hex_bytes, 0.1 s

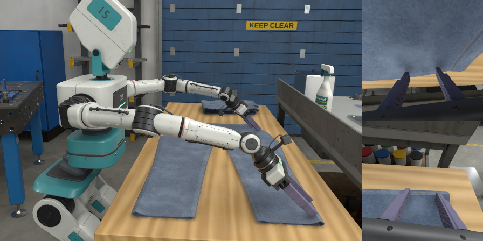R 384 491 892, 71 69 -14, -20 0 -98, 65. L 403 492 1739, 67 72 18, -26 0 97, 65. Base. Camera 517, 0 26 97, 100 -1 0

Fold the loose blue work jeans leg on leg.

7F98018088008008007DF8098008098008008007DF800800800
